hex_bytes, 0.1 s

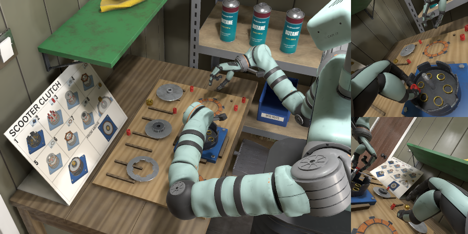R 143 927 1170, -53 76 -38, -80 -60 -8, 14, tips 13 20 104, 13 58 105, 5 36 63. L 61 946 954, 17 98 14, 44 5 -90, 2, tips 12 -30 104, 13 -51 105, 5 -38 53. Base. Camera 1043, 0 68 73, 100 0 0

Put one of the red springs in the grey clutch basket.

800800800800800800D168008008008008008008008008007DA80D87B800800800FFF800800800800800800800800800800800800
